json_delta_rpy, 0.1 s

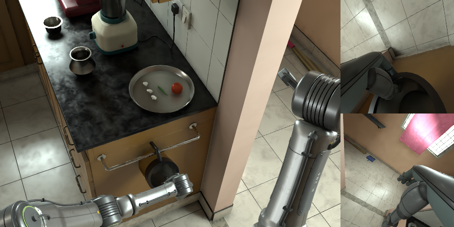R 710 26 1519, 0 0 -100, 100 0 0, 114, tips 18 -13 147, 25 124 148, 5 125 149, -15 125 145, -33 123 122. L 654 563 612, -5 88 -47, -40 41 81, 1, tips 15 -44 147, 21 -62 147, 5 -63 147, -15 -61 145, -32 -64 130. Camera 209 -243 2166, 30 57 -77, 90 -42 4

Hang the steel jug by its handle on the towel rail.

{"right": {"position": {"x": 0.0, "y": 0.1, "z": 0.0}}, "left": {"position": {"x": -0.4, "y": 1.3, "z": -0.8}, "rotation": {"roll": 0.4, "pitch": 0.1, "yaw": 0.0}, "thumb": {"thumb_x": 0.2, "thumb_y": 1.4, "thumb_z": 0.8}, "index": {"index_x": -0.8, "index_y": -1.6, "index_z": -0.1}}}
